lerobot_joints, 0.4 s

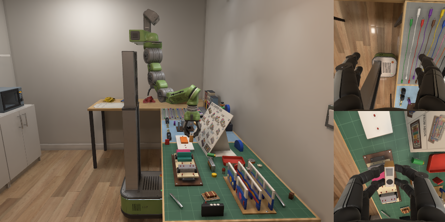R joints 60 17 23 67 128 137 78, 323 -623 956, 0 0 -100, 98 -18 0, 15, tips 18 -15 145, 18 16 145, -18 16 145, -18 -15 144. L joints 92 -26 65 77 68 -157 157, 68 547 1006, 0 0 -100, 100 1 0, 126, tips 18 74 147, 18 -74 147, -18 -74 147, -18 74 147. Torso joints 829. Base. Camera 146 -1873 1407, 2 97 -24, 100 -2 0
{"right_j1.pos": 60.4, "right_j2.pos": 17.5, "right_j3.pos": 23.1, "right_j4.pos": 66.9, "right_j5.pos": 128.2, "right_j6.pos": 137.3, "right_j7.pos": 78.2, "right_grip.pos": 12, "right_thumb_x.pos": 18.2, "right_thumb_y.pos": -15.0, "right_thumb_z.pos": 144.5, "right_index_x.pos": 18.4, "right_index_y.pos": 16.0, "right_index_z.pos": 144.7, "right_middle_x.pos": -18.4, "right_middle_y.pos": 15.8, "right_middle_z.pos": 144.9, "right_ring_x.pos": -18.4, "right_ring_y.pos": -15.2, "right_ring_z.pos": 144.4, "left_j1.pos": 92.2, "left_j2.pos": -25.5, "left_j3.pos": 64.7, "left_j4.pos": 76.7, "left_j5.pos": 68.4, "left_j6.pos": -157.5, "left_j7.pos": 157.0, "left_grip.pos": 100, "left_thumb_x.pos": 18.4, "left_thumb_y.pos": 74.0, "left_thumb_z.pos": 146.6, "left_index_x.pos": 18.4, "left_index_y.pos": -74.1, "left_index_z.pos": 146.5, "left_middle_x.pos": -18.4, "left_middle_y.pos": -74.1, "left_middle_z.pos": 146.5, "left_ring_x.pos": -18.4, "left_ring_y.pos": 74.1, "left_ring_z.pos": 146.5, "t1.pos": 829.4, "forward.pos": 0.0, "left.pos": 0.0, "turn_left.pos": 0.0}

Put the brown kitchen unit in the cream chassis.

{"right_j1.pos": 60.2, "right_j2.pos": 19.6, "right_j3.pos": 22.1, "right_j4.pos": 65.6, "right_j5.pos": 129.2, "right_j6.pos": 135.9, "right_j7.pos": 78.7, "right_grip.pos": 0, "right_thumb_x.pos": 18.2, "right_thumb_y.pos": 14.4, "right_thumb_z.pos": 126.9, "right_index_x.pos": 18.4, "right_index_y.pos": -26.0, "right_index_z.pos": 116.7, "right_middle_x.pos": -18.4, "right_middle_y.pos": -26.2, "right_middle_z.pos": 116.9, "right_ring_x.pos": -18.4, "right_ring_y.pos": 25.3, "right_ring_z.pos": 116.8, "left_j1.pos": 92.2, "left_j2.pos": -25.5, "left_j3.pos": 64.6, "left_j4.pos": 76.8, "left_j5.pos": 68.4, "left_j6.pos": -157.4, "left_j7.pos": 156.9, "left_grip.pos": 100, "left_thumb_x.pos": 18.4, "left_thumb_y.pos": 74.0, "left_thumb_z.pos": 146.6, "left_index_x.pos": 18.4, "left_index_y.pos": -74.1, "left_index_z.pos": 146.5, "left_middle_x.pos": -18.4, "left_middle_y.pos": -74.1, "left_middle_z.pos": 146.5, "left_ring_x.pos": -18.4, "left_ring_y.pos": 74.1, "left_ring_z.pos": 146.5, "t1.pos": 829.4, "forward.pos": 0.1, "left.pos": 0.1, "turn_left.pos": 0.0}
